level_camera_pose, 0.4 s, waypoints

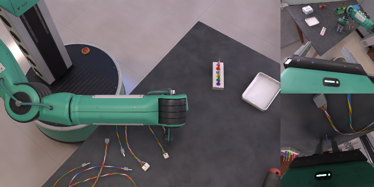R 22 836 452, -7 82 57, -99 0 -13, 26. L 209 583 821, -10 62 -78, -97 -23 -6, 110. Camera 853, -5 87 50, 100 6 0
R506709363493582557401500487026 L552646455490562422403477494110

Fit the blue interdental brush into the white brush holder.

R505710363493582557401500488026 L552646455491562422403477494110
